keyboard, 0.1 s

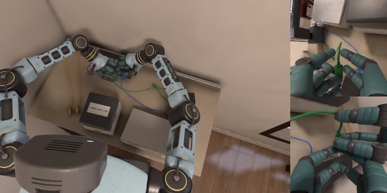R -122 913 509, -74 67 -1, -64 -70 30, 5, tips 18 -10 130, 19 11 131, -19 5 130, -19 -4 130. L -144 900 461, 61 71 -35, -76 65 2, 7, tips 18 10 131, 19 -13 131, -19 -19 131, -19 16 131. Base. Camera 1084, 0 93 37, 100 0 0

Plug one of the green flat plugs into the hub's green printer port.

R> x5 L> x7 thumb 0 -2 0 index 0 1 0 middle 0 -2 0
